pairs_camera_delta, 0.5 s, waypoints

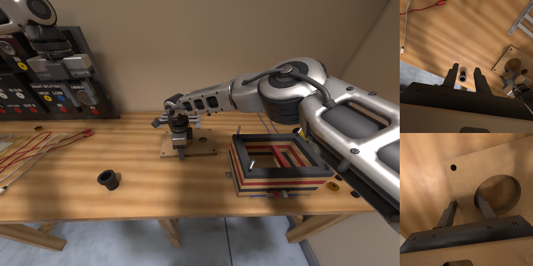R -72 76 542, -1 77 64, -7 -64 76, 51. L -351 -98 409, 0 77 64, 96 -19 23, 37. Base. Head 0 40. Camera 1304, 0 -77 -64

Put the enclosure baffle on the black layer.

R: position x=+0 y=+0 z=+0 grip=-27
